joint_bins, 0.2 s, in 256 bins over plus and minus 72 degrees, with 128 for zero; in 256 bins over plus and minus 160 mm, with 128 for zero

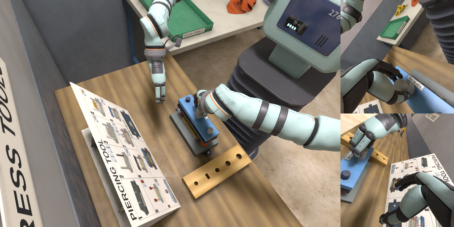R joints 43 57 -38 100 99 -72 6, 491 -206 187, 0 0 -100, 59 81 0, 65, tips 13 0 104, 20 78 105, 5 79 105. L joints 76 23 -76 76 129 -71 -38, 414 -74 159, 1 2 -100, 43 90 2, 30, tips 14 -18 105, 21 -60 105, 6 -60 105. Torso joints 375. Base. Camera 784 114 741, -40 -35 -85, -75 66 9

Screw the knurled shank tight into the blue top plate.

128 128 128 128 128 128 128 205 128 128 128 128 128 128 128 128 128 135 138 113 149 92 163 180 101 128 127 128 128 128 128 128 128 128 128 128 128 128
